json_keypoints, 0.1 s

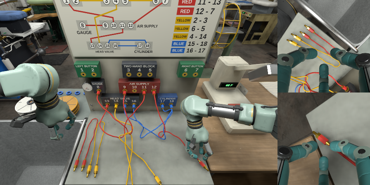R 390 -272 931, -42 -26 -87, 75 45 -49, 26, tips 0 -21 146, 18 10 146, -18 11 146. L 404 288 1100, 5 13 -99, 34 93 14, 27, tips 0 22 147, 18 -11 146, -18 -10 146. Base. Head 0 40. Camera 111 1 1532, 76 0 -65, 0 -100 0
{"right": {"points": [440.0, -241.4, 1036.2, 372.9, -282.5, 942.7, 407.2, -261.6, 920.2], "thumb": [0.0, -20.9, 146.4], "index": [18.1, 10.4, 146.3], "middle": [-18.3, 10.6, 146.3]}, "left": {"points": [398.3, 272.4, 1218.5, 412.0, 310.0, 1103.0, 396.0, 266.3, 1096.4], "thumb": [0.0, 22.0, 146.9], "index": [18.2, -11.1, 146.3], "middle": [-18.5, -10.3, 146.3]}, "base": [0.0, 0.0, 0.000], "head": [0.002, 0.703]}

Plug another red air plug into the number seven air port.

{"right": {"points": [431.7, -244.9, 1013.1, 359.9, -290.8, 926.5, 386.7, -273.6, 903.9], "thumb": [0.0, -17.1, 145.3], "index": [14.2, 7.7, 144.7], "middle": [-14.0, 7.9, 144.7]}, "left": {"points": [398.6, 272.4, 1218.5, 412.3, 310.0, 1102.9, 396.2, 266.2, 1096.4], "thumb": [0.0, 22.7, 147.3], "index": [18.9, -11.0, 145.9], "middle": [-18.5, -10.4, 146.3]}, "base": [0.1, 0.0, 0.000]}
